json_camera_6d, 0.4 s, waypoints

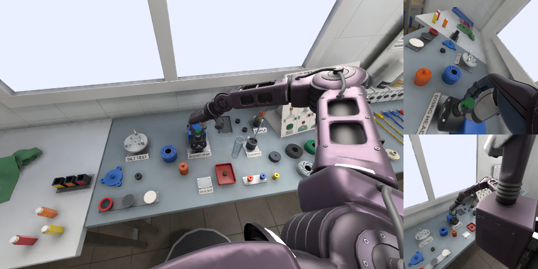R -18 -11 628, 0 61 79, -98 -17 13, 16, tips 12 23 105, 20 51 105, 5 53 105, -9 36 47, -18 35 43. Base. Head -18 52. Camera 618, 0 -61 -79
{"arm": {"position": [-0.018, -0.011, 0.628], "rotation": [-0.214, 0.771, -0.600, -0.977, -0.168, 0.132], "gripper": 0.016, "thumb": [0.012, 0.023, 0.105], "index": [0.020, 0.051, 0.105], "middle": [0.005, 0.053, 0.105], "ring": [-0.009, 0.036, 0.047], "little": [-0.018, 0.035, 0.043]}, "base": [0.000, 0.000, 0.000], "head": [-0.313, 0.907]}

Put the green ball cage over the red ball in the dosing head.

{"arm": {"position": [-0.018, -0.010, 0.629], "rotation": [-0.213, 0.770, -0.601, -0.977, -0.164, 0.136], "gripper": 0.016, "thumb": [0.012, 0.022, 0.105], "index": [0.020, 0.052, 0.105], "middle": [0.006, 0.054, 0.105], "ring": [-0.009, 0.036, 0.047], "little": [-0.018, 0.034, 0.043]}, "base": [0.000, 0.000, 0.000], "head": [-0.312, 0.906]}
